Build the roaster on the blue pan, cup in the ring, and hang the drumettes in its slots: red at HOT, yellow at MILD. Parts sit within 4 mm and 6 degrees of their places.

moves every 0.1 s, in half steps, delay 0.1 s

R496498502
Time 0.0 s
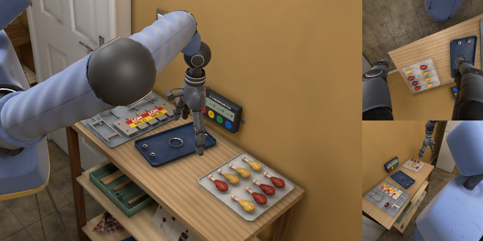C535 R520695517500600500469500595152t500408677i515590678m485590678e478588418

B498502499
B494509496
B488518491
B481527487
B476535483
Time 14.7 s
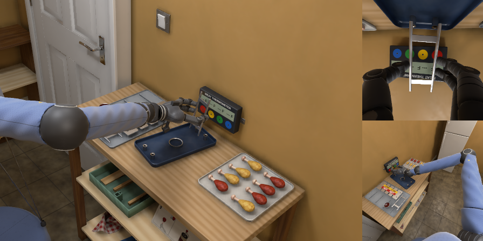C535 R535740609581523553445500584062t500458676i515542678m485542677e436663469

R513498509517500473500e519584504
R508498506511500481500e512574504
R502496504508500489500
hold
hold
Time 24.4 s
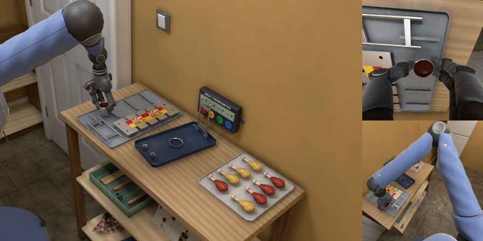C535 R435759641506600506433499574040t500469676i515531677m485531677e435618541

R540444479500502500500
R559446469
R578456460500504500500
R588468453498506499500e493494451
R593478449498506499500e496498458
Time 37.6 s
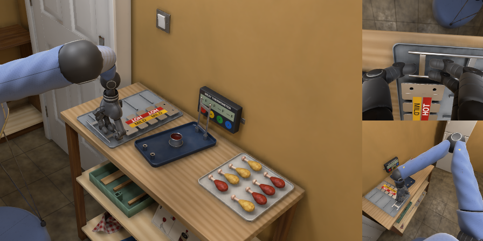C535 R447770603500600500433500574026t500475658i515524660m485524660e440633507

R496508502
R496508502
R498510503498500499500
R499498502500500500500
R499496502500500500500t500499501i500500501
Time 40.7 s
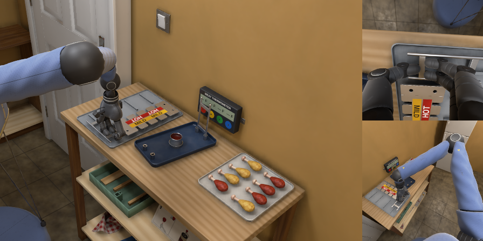C535 R447771603500600499432501573007t500484658i515513660m485513659e441633508

R494472508490498490500t500509495
R495468511484496484500t500506496i500493496m500494497
R494466515481492479500t500504497i500496497m500496498
R497468518478488476500t500502499i500498499m500499500
R503470520479482478500
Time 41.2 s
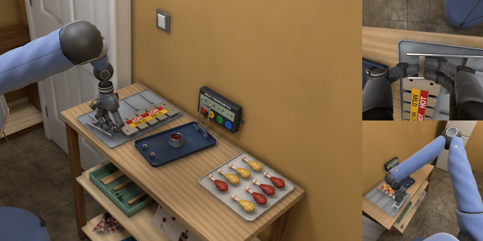C535 R447763606515598486429521568007t500483658i515512659m485512659e437622525

R509474521482476480500t500502499i500499500e478460582
R514480522487472483500t500504498i500497499m500498499e481468560
R517482524491468486500e486478544
R519484526494466488500t500505498i500496498m500497499e489486529
R520486527494466491500i500495498e492490519
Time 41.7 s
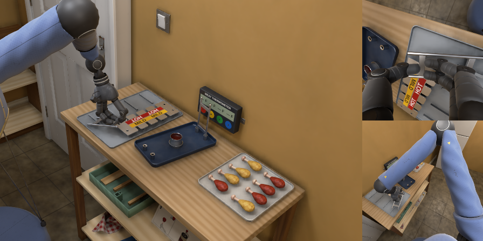C535 R452758612534592482419538544007t500483659i515512660m485513660e433614541

R519488528496466492500m500496499e496494509
R515490531497464493500t500506497i500494497m500495498e499498502
R514492532499464494500e501500496
R514494532499464494500t500508496i500493497e503504490
R513494534501464496500e504506484
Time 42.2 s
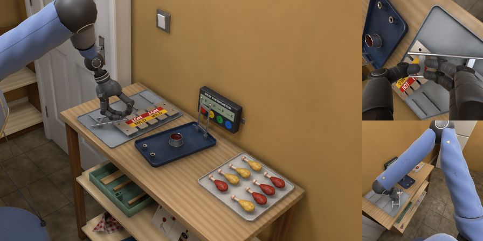C535 R457756620543590492411544515007t500483659i515512660m485512660e431612542

R510496534501464498500t500509495i500492496m500494497e506508477
R507494535501464498500
R506496536501464498500
R503496537501464498500t500510494i500491495m500492496
R500498537501464498500
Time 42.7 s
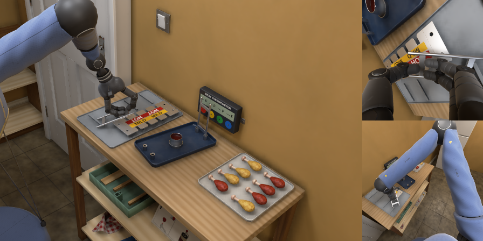C535 R460755629544589507412545485007t500484659i515512661m485512660e433614537

R499498539501464498500
R498498540500464500500t500511493i500490495m500491496e510514480
R496498544500464503500e509516484
R494500545499464504500t500512492i500489494m500491495e512520487
R495504548498464506500e515524493
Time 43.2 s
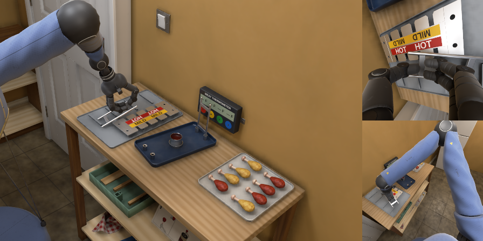C535 R459756640538590520421543456006t500483659i515512661m485512661e435617534

R494506550497466508500
R494506550494472508500
R497508549494480508500
R499512546493488510500
R501516543491492513500
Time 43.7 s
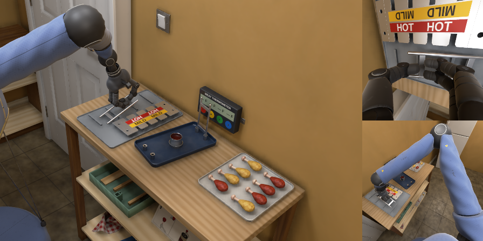C535 R459759653526594522430534437006t500483659i515512661m485512660e438622541

R504516540488496513500
R505518538487500515500e502518566
R505520531484500516500
R504520522483500517500
R504520515483500517500t500513492
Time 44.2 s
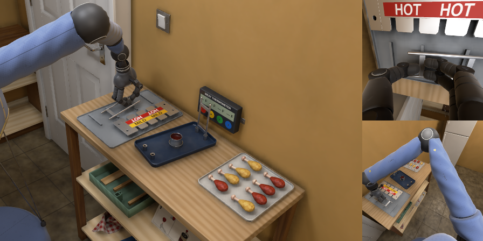C535 R460765661511599510427514433006t500483659i515512661m485512661e438627557

R503516510486500517500
R501512506489500512500
R499506502494502505500
R497502500496500502500
hold
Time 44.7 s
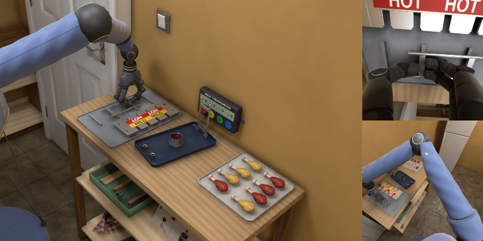C535 R460768662501600501426502432006t500484659i515512661m485512661e438630565

R497500500500500500500
hold
Rt500510493i500491495m500493496
Rt500504498i500497499m500497499
Rt500499500i500501500m500501500
Rt500498500i500502500m500502500
R499502502t500496500i500504500m500504500
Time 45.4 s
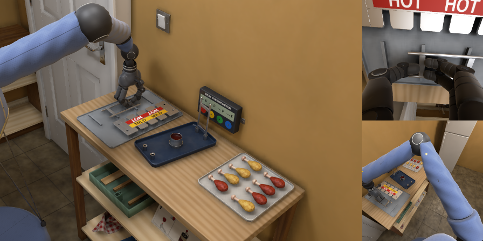C535 R460768662501600501427502432007t500483659i515513661m485513661e439630565

R499500502t500495500i500505500m500505500
Rt500493500i500509500m500509500
Rt500495499
Rt500498499
hold
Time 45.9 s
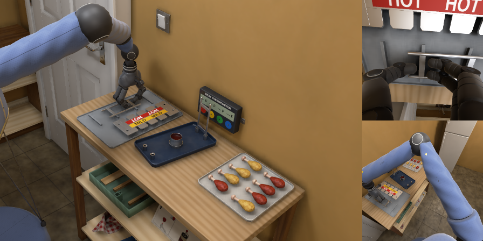C535 R460768662501600501427502432024t500476659i515522661m485522661e439630565

hold
Ri500500499
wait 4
R497496500
R497490500
R499482502
R499470502
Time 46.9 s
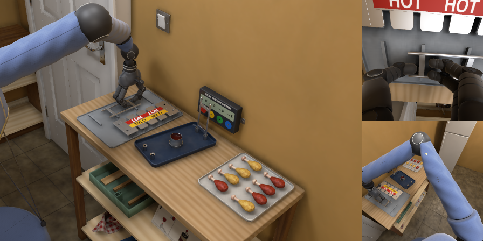C535 R460767662501600501426502432024t500476658i515522660m485523661e438629565

R497462500
R497464500
R498474503
R498486503
hold
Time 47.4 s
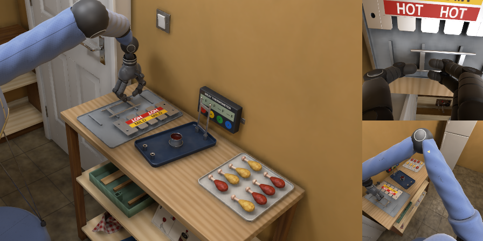C535 R460760662501600501426502432024t500476658i515522660m485523661e436625564

hold
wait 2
R497500500
R498500499
hold
hold
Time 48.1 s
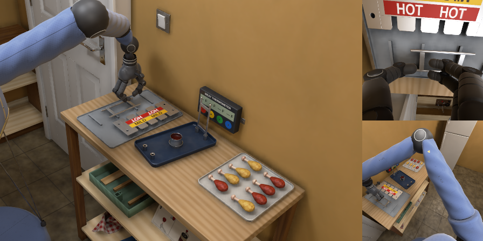C535 R460760662501600501426502432024t500476658i515522660m485523661e437625563

hold
Rt500497503i500503503m500502502
Rt500483514i500517513m500517512
Rt500460521i500542521m500541520
Rt500444516i500556516m500556516
Rt500453506i500550505m500550505
Rm500530498
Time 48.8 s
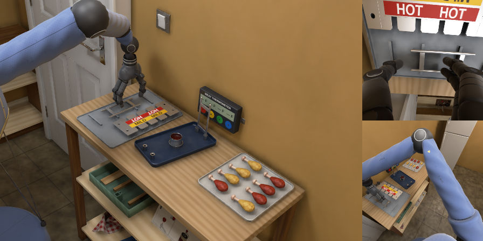C535 R460760662501600501426502432131t500423680i515577681m485576681e437625563

Rt500485496i500514497m500514497
hold
hold
Rt500498500
R496496502500502500500t500508500i500494500m500494500
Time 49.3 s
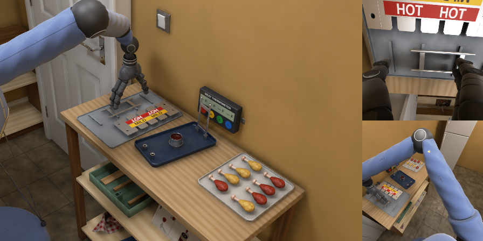C535 R460760662501600501426502432152t500408676i515591678m485590678e437625563

R497488500500508500500t500513500i500488500m500488500
R496478499502518501500i500488500m500488500
R494468498502532504500t500509500i500489500m500489500e503498482
R492464494502544504500t500507500i500489500m500489500
R490464493502552504500t500507500i500489500m500489500
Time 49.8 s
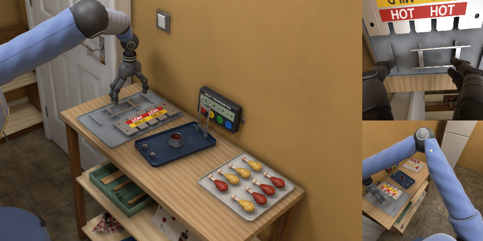C535 R459754661500600503413501451128t500424677i515574678m485573678e437624559

R487472491502556504500t500506500i500489500m500489500
R484478488501558506500t500506500i500489500m500489500
R482486487498558506500t500507500i500489500m500489500
R481492486496558505500t500508500i500489500m500489500e511516485
R479498488495558504500t500508500i500489500m500489500e509514491
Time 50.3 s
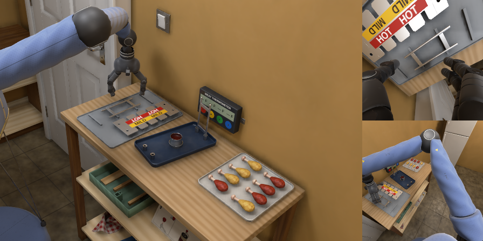C535 R456749658498600504400497502101t500434677i515557678m485557678e440628551

R482502487493558503500t500509500i500495500m500496500
R484506488492556504500t500509500i500495500m500495500
R487510488490558503500t500509500i500496500
R487516491492556501500t500509500m500497500
R489520495493552500500t500502500i500495500m500495500e509522511
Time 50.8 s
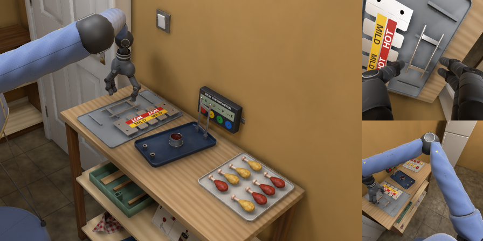C535 R452752654496600499415497553080t500447677i515549678m485549678e443634550

R492520494493544500500t500500499i500499500m500499500e499502519
R494516498493532500500t500503500i500497500m500497500e493492520
R494510501496520499500t500511499i500493499m500494499e494492515
Rt500503500i500501500m500501500e498498506
hold
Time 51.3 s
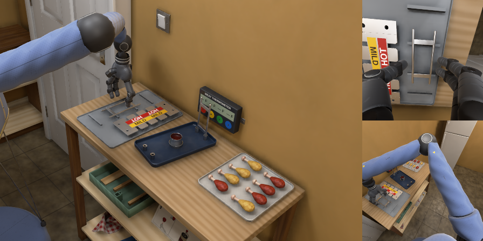C535 R451756653496600496432500574067t500454676i515543678m485544678e442632554

Rm500504500
hold
hold
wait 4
R497506500
R497514500
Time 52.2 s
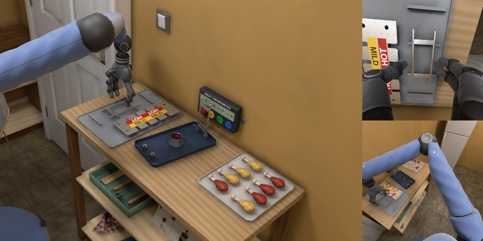C535 R451756653496600496432500573074t500451676i515548678m485548678e442633554

R498524503
R498532503
R497534500
R497530500500502500500t500502500i500497500m500497500
R497520500t500505500
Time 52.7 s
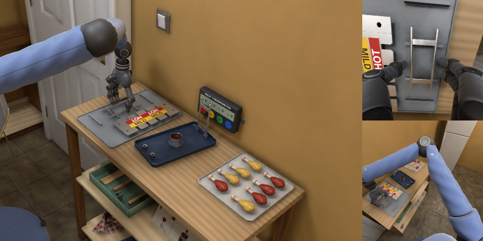C535 R451765653496600496432500574074t500451676i515548678m485548678e445638555

R497512500500500500500t500502500e503508502
R499506502t500506500i500496500m500496500e502506504
Rt500499500i500499500m500499500e502504501
hold
Rt500499500m500496500
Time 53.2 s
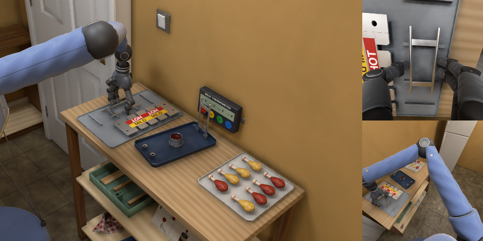C535 R451766653496600497432500574068t500454676i515544678m485545678e445639555

Rm500488500
Rt500509499i500493499m500494500
Rt500518497i500486498m500488499
R497500500t500526494i500481496m500484497
hold
Rt500525494i500480496m500480496
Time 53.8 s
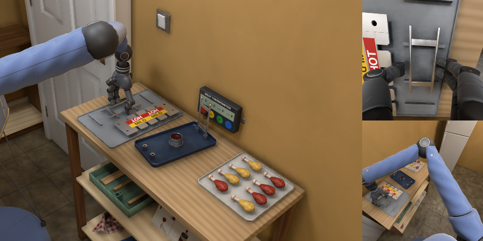C535 R451766653496600497433500574062t500458676i515542678m485542678e445639555

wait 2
R497492500
R497480500500500500500
R498460496504500498500
R499442484507500493500
R502430462513502489500e490460419
R505426445518504486500e487460387
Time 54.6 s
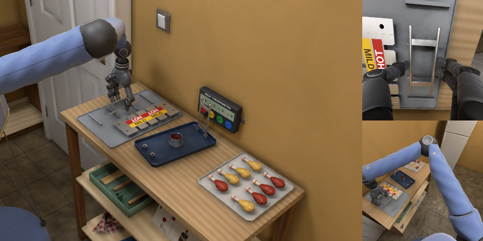C535 R451758651499600501433499574062t500458676i515541678m485542678e443632544

R509432423521504485500e486470359
R512442408519504484500e482482347
R514452402519504484500e476490345
R515460400516506484500e471498349
R516468398513506485500e466506355
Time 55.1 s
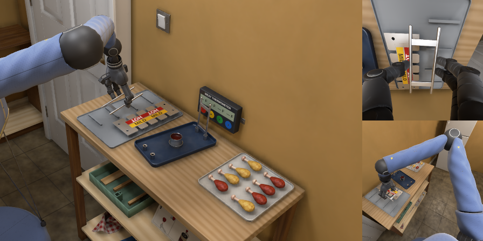C535 R455742628514597518435495576062t500458676i515541678m485542678e437627505

R519474395513504485500e459516355
R522480395513504485500e455524354
R523486393512506484500e450532358
R524492394511508481500e444540361
R526498395512508479500e439550362
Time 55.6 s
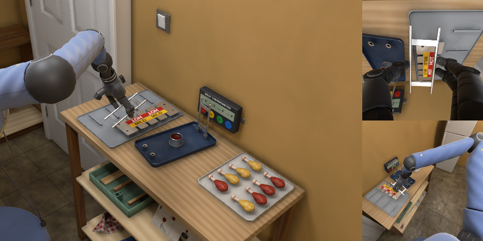C535 R461737599530591529438495579062t500458676i515541678m485542678e423633467

R526504398512508477500e437562366
R528512399513508475500e431576369
R529522412513508475500e432584382
R527526428511508474500e439586400
R522526452508506479500e455572428
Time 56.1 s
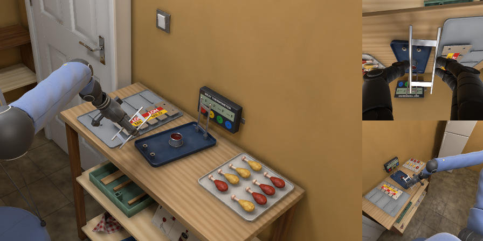C535 R469741573551578537443498582062t500458676i515541678m485542678e406651436

R514518473505504486500e471550455
R506508492503502492500e483528476
R500500500
hold
hold
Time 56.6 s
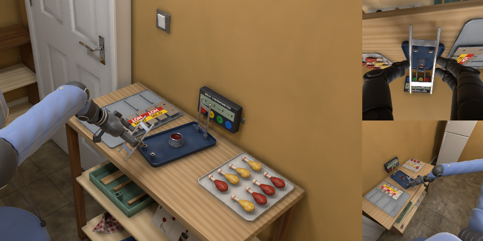C535 R472744568558572538445500584062t500458676i515541678m485542678e403657431

hold
hold
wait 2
R496496505
hold
R498496503
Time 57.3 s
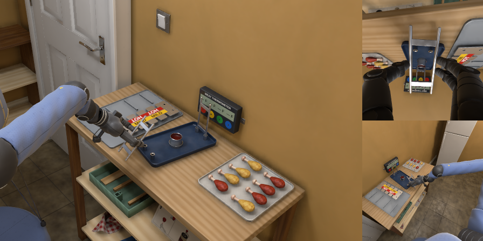C535 R472744568558572538445500584062t500458676i515541678m485542678e403657431

hold
hold
R499496504504500495500
R504496508508500489500
R510496510515500479500
R513494512521500471500
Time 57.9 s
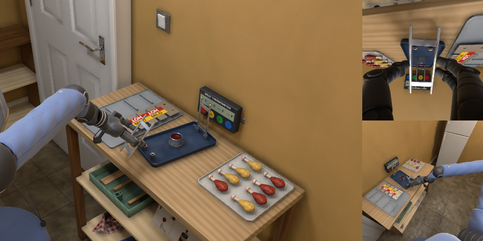C535 R474744569564565542445500584062t500458676i515541678m485542678e401663428

R513494512523500468500
R515494513521500468500
R515496513519500470500
R513496512521500471500e465592467
R513496509521500471500
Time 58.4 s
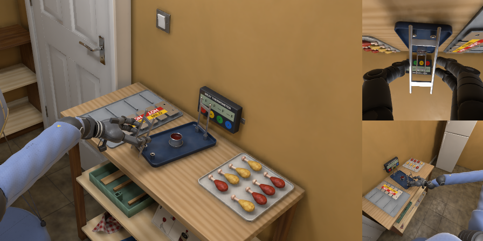C535 R479743573578538551445500584062t500458676i515541678m485542678e395685419

R513494509521498471500
R516496509521500471500
R517496507519500470500
R511496508516500474500
R505496506513500482500
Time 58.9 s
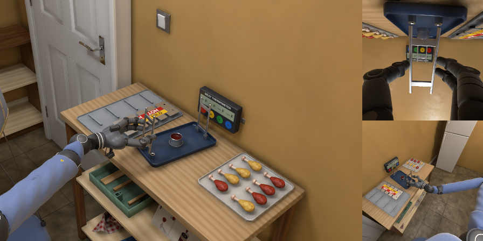C535 R483742575583511555445499583062t500458676i515541678m485542678e395705420

R502496504
R499498502504500495500
R498496503501500496500
hold
hold
